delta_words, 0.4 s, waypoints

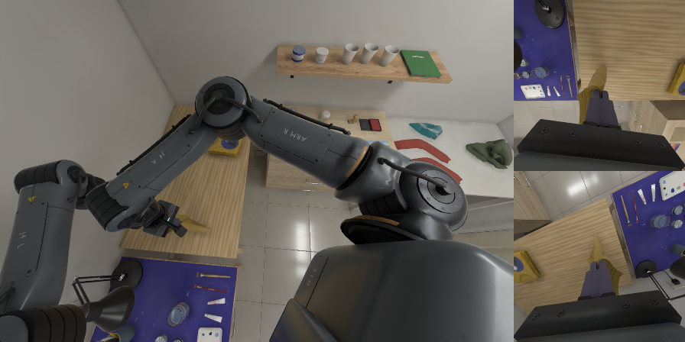R -283 620 89, 0 100 0, -28 0 -96, 3. L -425 620 133, 1 100 -1, 28 0 96, 3. Base. Head -56 65. Camera 1102, 0 90 43, 100 0 0

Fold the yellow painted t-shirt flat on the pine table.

R up 1 tipaway 0 close 1 L up 1 tipaway 1 close 1 B500500500
